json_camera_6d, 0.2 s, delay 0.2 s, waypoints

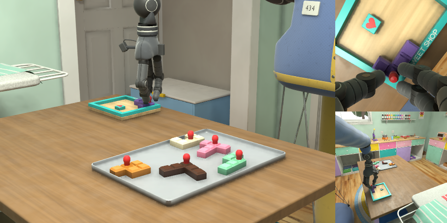R -56 -49 1491, 1 96 27, 31 -26 91, 17, tips 0 -20 176, 15 19 178, -15 19 178. Camera 408, -1 -96 -27
{"arm": {"position": [-0.056, -0.049, 1.491], "rotation": [-0.950, -0.079, 0.302, 0.313, -0.262, 0.913], "gripper": 0.017, "thumb": [0.000, -0.020, 0.176], "index": [0.015, 0.019, 0.178], "middle": [-0.015, 0.019, 0.178]}}

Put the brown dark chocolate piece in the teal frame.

{"arm": {"position": [-0.056, -0.068, 1.485], "rotation": [-0.950, -0.078, 0.303, 0.313, -0.262, 0.913], "gripper": 0.018, "thumb": [0.000, -0.020, 0.176], "index": [0.015, 0.020, 0.178], "middle": [-0.015, 0.020, 0.179]}}
